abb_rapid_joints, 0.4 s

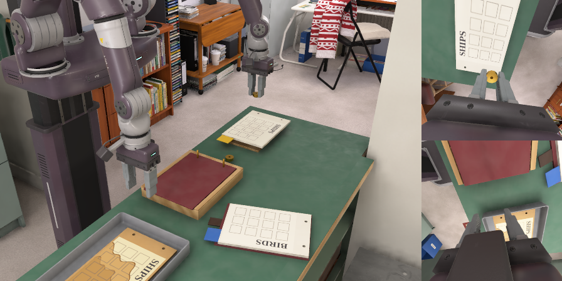R joints 8 33 39 93 -2 15 -96, 414 -239 103, 1 -1 -100, 100 0 1, 54. L joints 28 33 36 88 1 22 61, 405 368 125, 1 0 -100, -100 -1 -1, 24. Torso joints 855. Base. Camera 1049 -891 747, -48 72 -50, 84 55 -1
T_ROB_R: MoveAbsJ [7.9,32.9,38.8,92.7,-1.6,14.9,-96.2], vmax, fine, tool0;
T_ROB_R: g_MoveTo 54.4;
T_ROB_L: MoveAbsJ [27.8,33.0,36.3,87.8,1.2,22.4,61.4], vmax, fine, tool0;
T_ROB_L: g_MoveTo 24.1;
Set_torso [855.4];
Set_base [0.0,0.0,0.0];

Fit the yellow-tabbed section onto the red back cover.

T_ROB_R: MoveAbsJ [-9.0,31.9,39.4,94.1,-0.3,14.3,-80.2], vmax, fine, tool0;
T_ROB_L: MoveAbsJ [31.9,35.0,34.7,85.0,0.1,24.5,58.3], vmax, fine, tool0;
T_ROB_L: g_MoveTo 0.2;
Set_base [0.1,-0.1,0.0];
